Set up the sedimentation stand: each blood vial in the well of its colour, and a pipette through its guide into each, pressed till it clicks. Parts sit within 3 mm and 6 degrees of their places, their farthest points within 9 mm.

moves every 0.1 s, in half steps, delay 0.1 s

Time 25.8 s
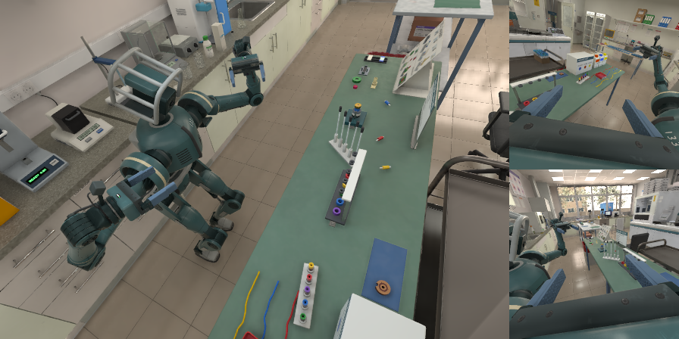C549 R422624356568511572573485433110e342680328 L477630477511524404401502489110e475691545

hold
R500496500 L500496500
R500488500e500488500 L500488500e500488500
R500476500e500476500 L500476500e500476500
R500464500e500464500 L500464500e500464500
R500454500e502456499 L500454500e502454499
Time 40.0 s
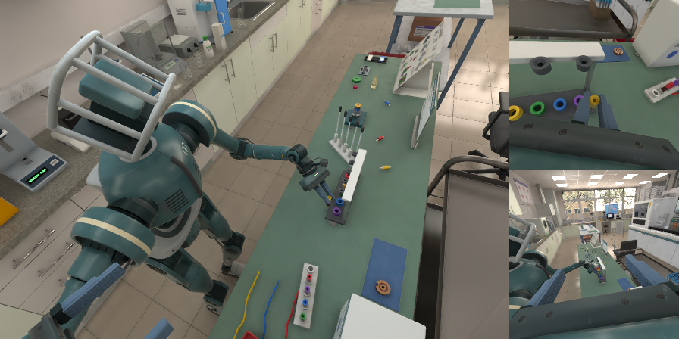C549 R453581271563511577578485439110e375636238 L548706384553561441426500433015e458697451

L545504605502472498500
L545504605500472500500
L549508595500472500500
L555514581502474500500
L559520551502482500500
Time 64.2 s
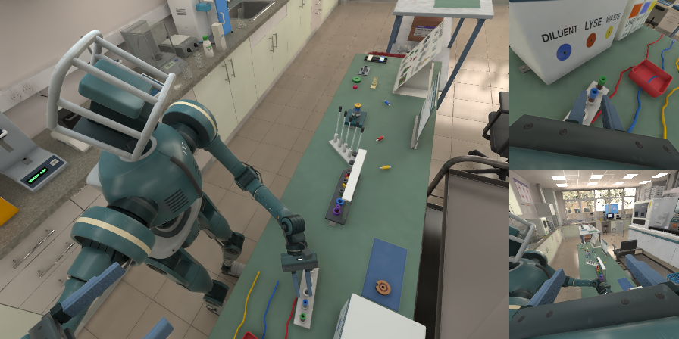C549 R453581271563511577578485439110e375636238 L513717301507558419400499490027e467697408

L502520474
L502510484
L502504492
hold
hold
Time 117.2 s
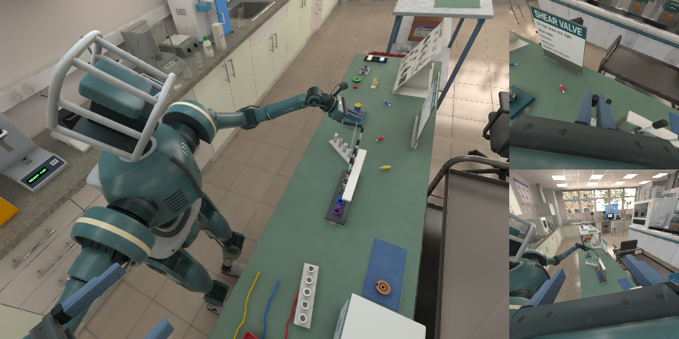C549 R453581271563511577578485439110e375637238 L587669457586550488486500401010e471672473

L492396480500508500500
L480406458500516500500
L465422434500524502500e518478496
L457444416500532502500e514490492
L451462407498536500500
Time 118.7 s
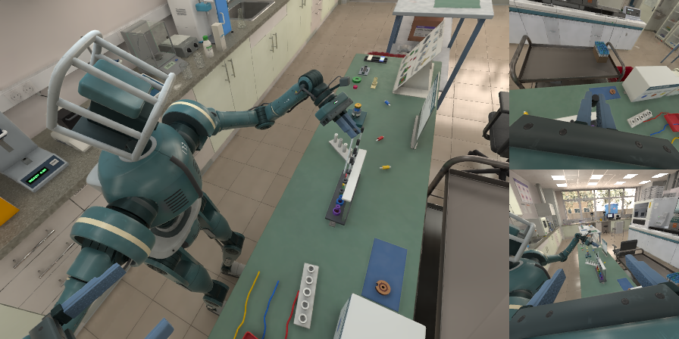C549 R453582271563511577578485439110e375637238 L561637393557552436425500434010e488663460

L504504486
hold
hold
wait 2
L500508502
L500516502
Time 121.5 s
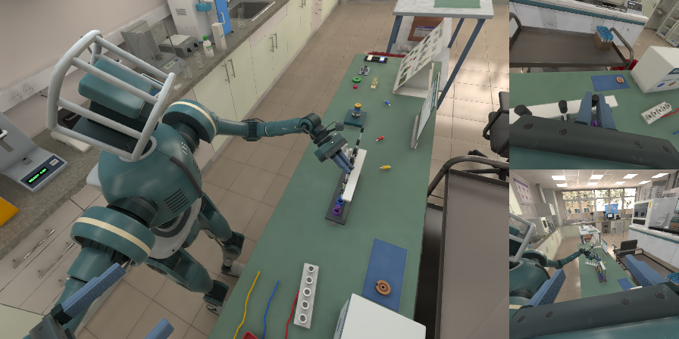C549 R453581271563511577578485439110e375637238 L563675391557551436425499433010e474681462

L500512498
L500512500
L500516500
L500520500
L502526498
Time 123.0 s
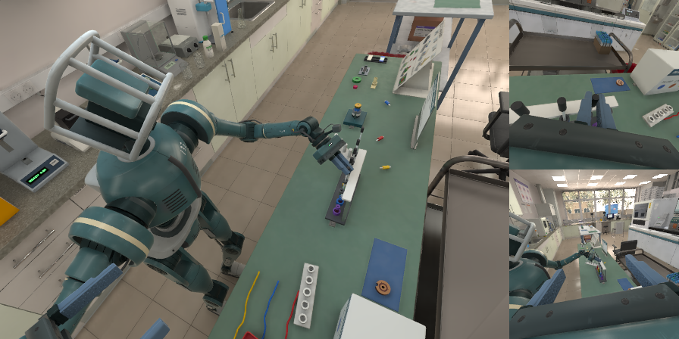C549 R452581271563510577578484439110e375637238 L562676391559546434426500433010e471683462

hold
L506506500
hold
hold
hold
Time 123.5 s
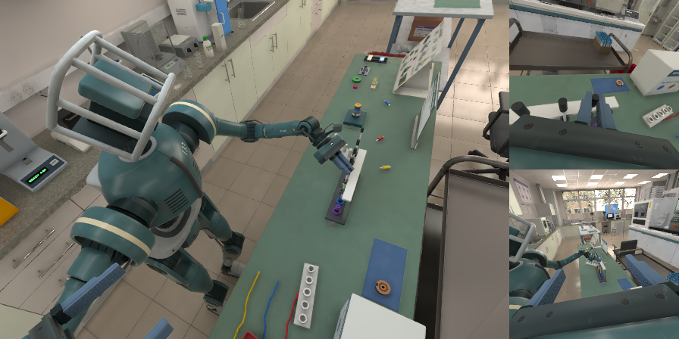C549 R453581271563510577578485439110e375637238 L563676391559546434426499433010e471683462

R502502500 L502502500502500500517
L500500504
L490490514
L476480530
L473474558500494500500
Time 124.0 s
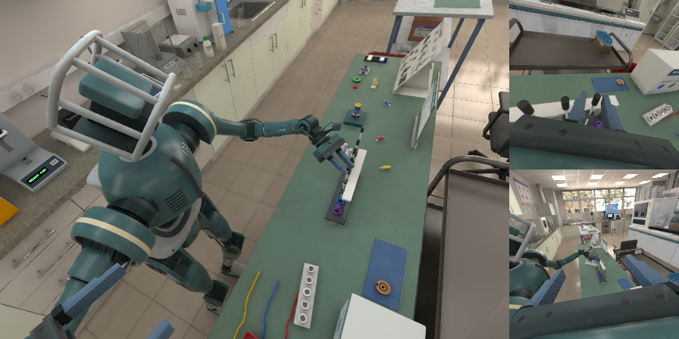C549 R453582271563511577578485439110e375637238 L561675393559547434426500433027e471682463

L479472582500488500500
L507484598500478502500
L535498606502470502500
L547506609502466502500e486492516
L549508611502466502500
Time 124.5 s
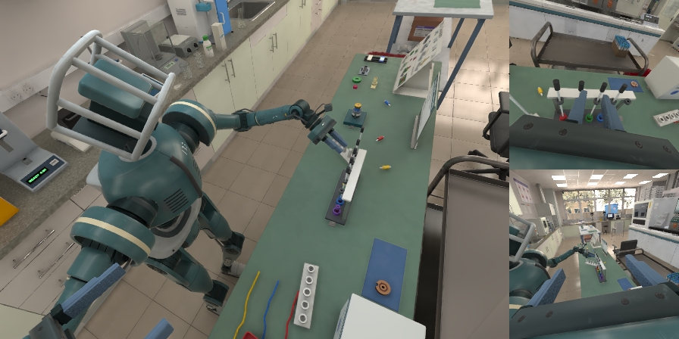C549 R453582271563511577578485439110e375637238 L563671417570548447439500421027e463677475

L547506609502464502500
L547506607504464502500
L547508595502470502500
L545510579502474502500
L535510548502482502500
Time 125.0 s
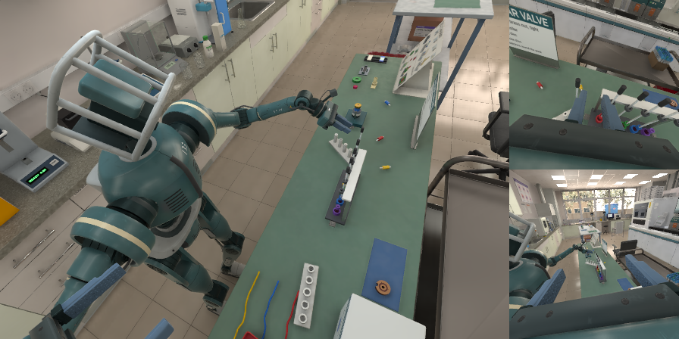C549 R453582271563511577578485439110e375637238 L575672445581550470466500406027e462674477

L522510520
L512506504
hold
hold
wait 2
L520510498500498500500
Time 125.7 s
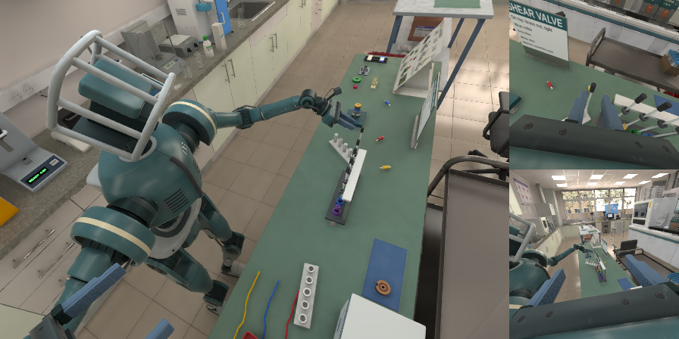C549 R453582271563511577578485439110e375637238 L580674450583551475471500404027e465674476

L540520494
L546526489
L540522492
L526516494
L516510496
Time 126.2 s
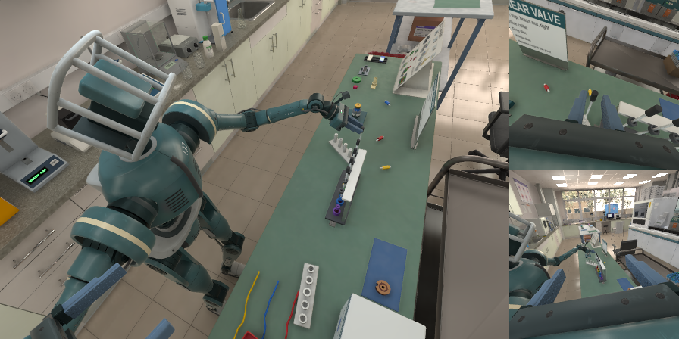C549 R453582271563511577578485439110e375637238 L588679448583551476472500404027e472674470

hold
L502502498
L500500500
L500500500500500498473
hold
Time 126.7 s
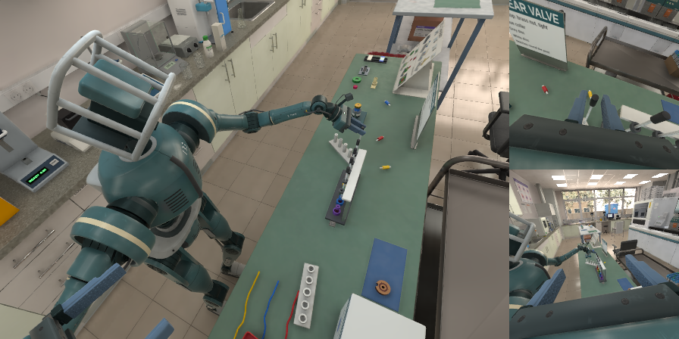C549 R453582271563511577578485439110e375637238 L590680447583551476472500404027e473675468

L500500500500500500500
hold
hold
hold
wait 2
L500482500
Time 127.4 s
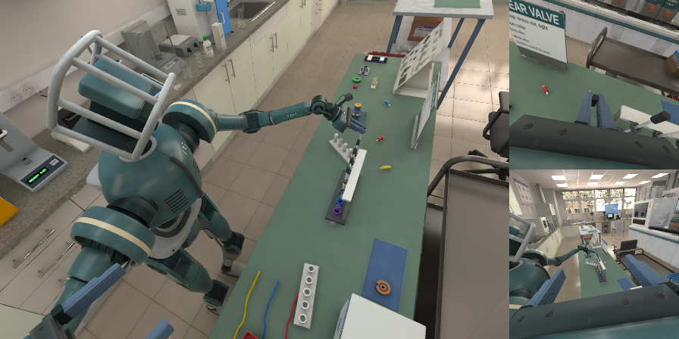C549 R453582271563511577578485439110e375637238 L591680447583550476472500404010e473675469

L500460500
L500434500
L500418500
L496404496500502500500e526468500
L490400490500504500500
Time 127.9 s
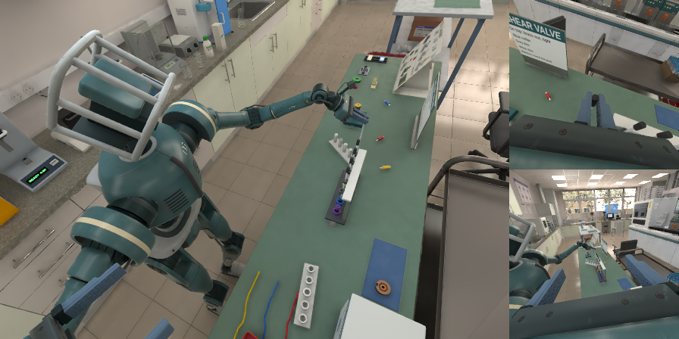C549 R453582271563511577578485439110e375637238 L590665447583550476472500404010e476670470

L476406472500508500500
L459422454500512500500
L443446437500518500500
L433468425500522500500
L431478417498524502500
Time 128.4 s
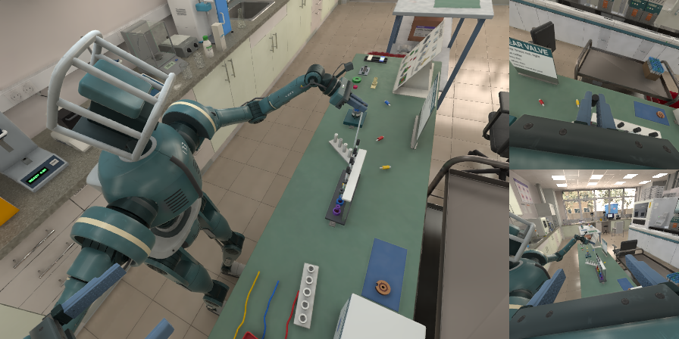C549 R453582271563511577578485439110e375637238 L580644436580550467461501408010e480663471

L433482413498528502500e500508494
L437482409500530502500e508508486
L443482405500532502500
L447478403500534502500
L449478403500534500500
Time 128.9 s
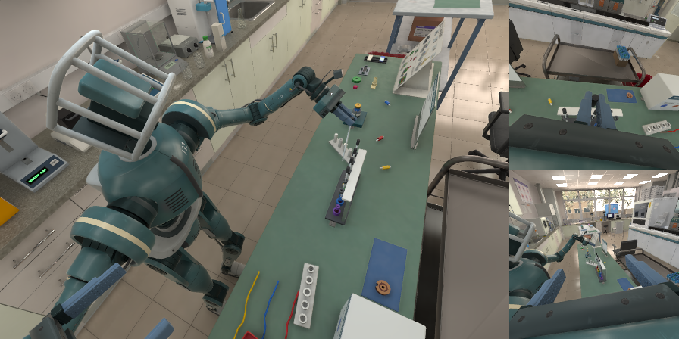C549 R453582271563511577578485439110e375637238 L564639414569551449441500419010e480664470

L459484398500530500500
L473490398498526502500
L489500408498520502500
L501508426500510500500e525508450
L505508450500504498500
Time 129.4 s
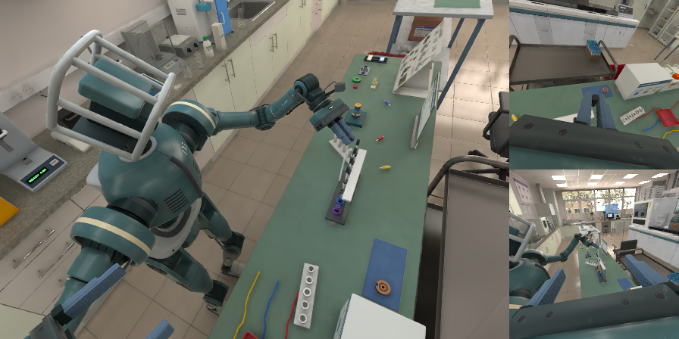C549 R453582271563511577578485439110e375637238 L555636386553552433422499438010e489663459

L506506470
L504504486
hold
hold
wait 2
L500508504500500502500
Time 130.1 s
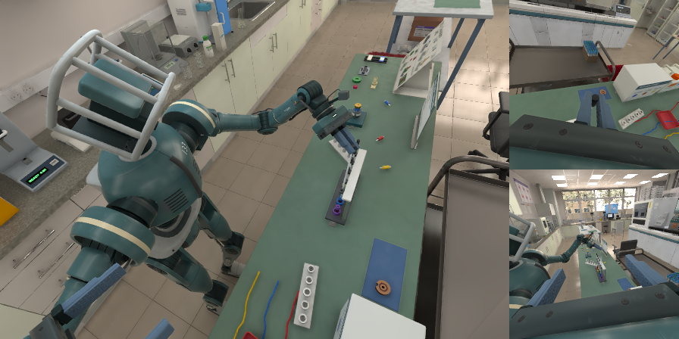C549 R453582271563511577578485439110e375637238 L556638380553551432421500439010e491665453

L500514506
L500518504
L500522500
L500532500
L500546500
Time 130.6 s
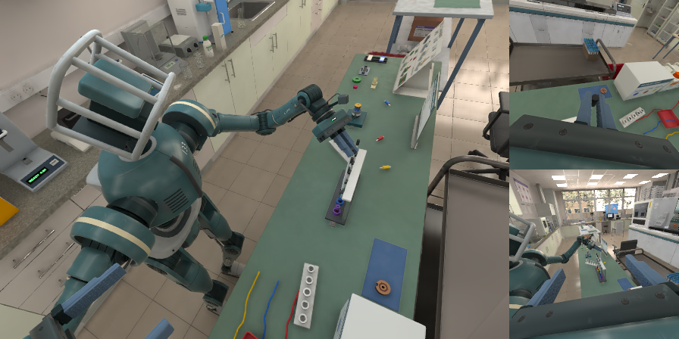C549 R453582271563511577578485439110e375637238 L556641380552552432421499439010e489667454

L500564500
L500580500
L500582500
L498576500
L498558500
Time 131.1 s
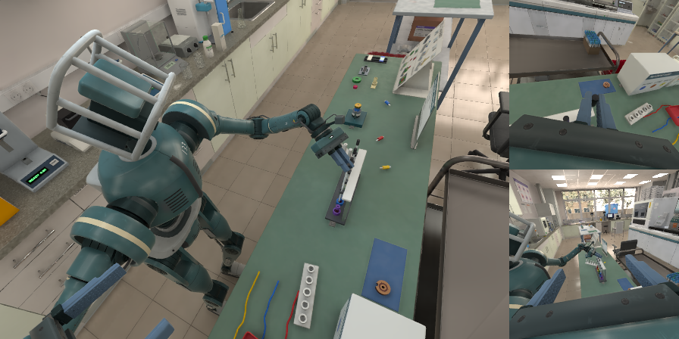C549 R453582271563511577578485439110e375637238 L557661380552552432421499439010e482675458

L500540500
L500532500
L500534500e486518496
L500528500
L500522500
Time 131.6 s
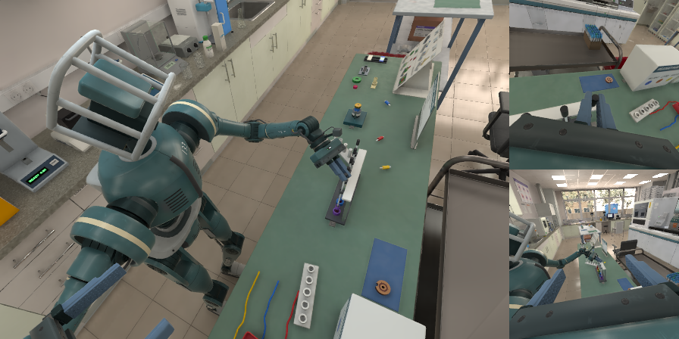C549 R453582271563511577578485439110e375637238 L557672380552552432421499439010e477680459

L500514500
hold
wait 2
L500500500
L500506500
L500510500
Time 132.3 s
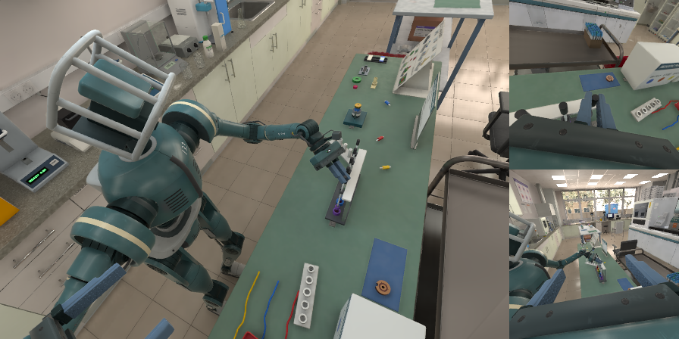C549 R453582271563511577578485439110e375637238 L557675380552552432421499439010e475681458

L500512500
L500512500
L500516500
L502520498
L502526498
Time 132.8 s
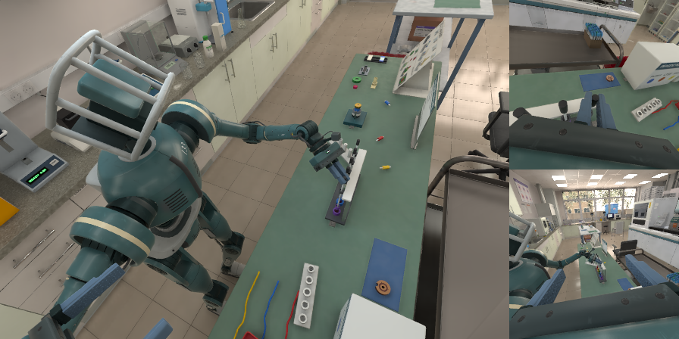C549 R453582271563511577578484439110e375637238 L556676380553551432421500439010e474682459

L502530498
L502532500
L502538500
L502542500
L500546498
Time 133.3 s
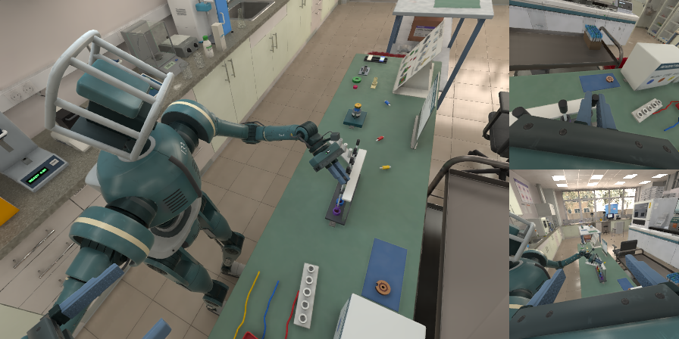C549 R452582271563510577578484439110e375637238 L556676380553549431421500439010e474682459

L500552498
L502556500
L502560500
L502566500
L506506500500500502500
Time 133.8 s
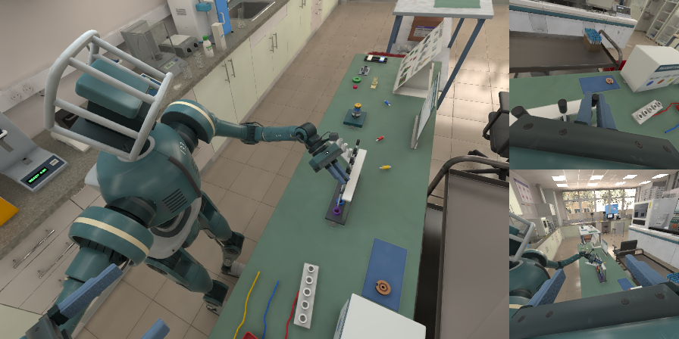C549 R452582271563510577578484439110e375637238 L556676380554547430421500438010e473683459

hold
hold
hold
hold
hold
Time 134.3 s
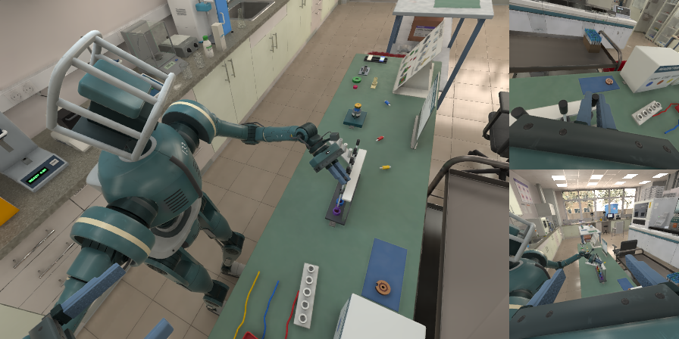C549 R453582271563511577578485439110e375637238 L557676380554546430421500439010e473683459

R502502500 L502502502502500500517
L500500504
L492490512
L480480524
L468470540
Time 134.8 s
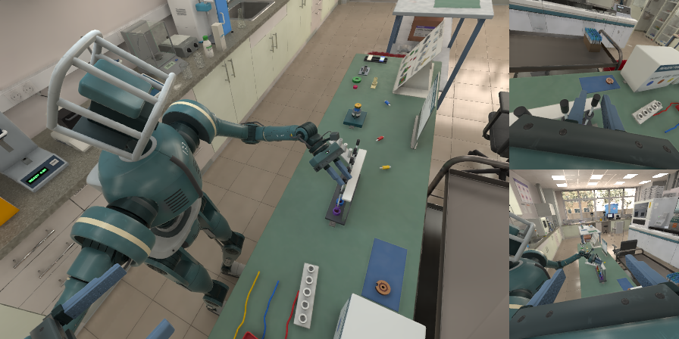C549 R453582271563511577578485439110e375637238 L556675381554547430421500439027e472683460

L461460552500502500500
L455448557500508500500
L455442553500514500500
L462446544500514502500
L470454534500512502500
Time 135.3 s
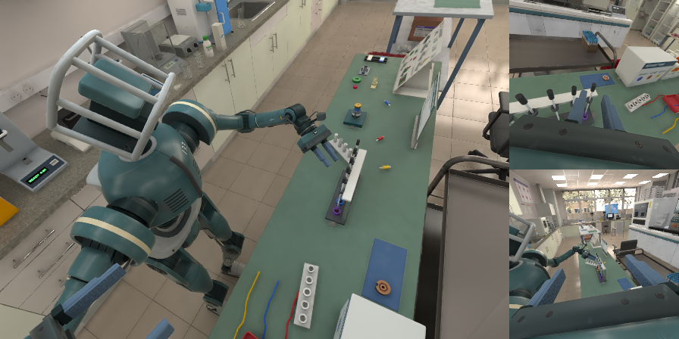C549 R453582271563511577578485439110e375637238 L547665393552547429419500441027e466676473

L480468522500508500500
L488482514500504500500e496496504
L496492506500502500500
hold
hold
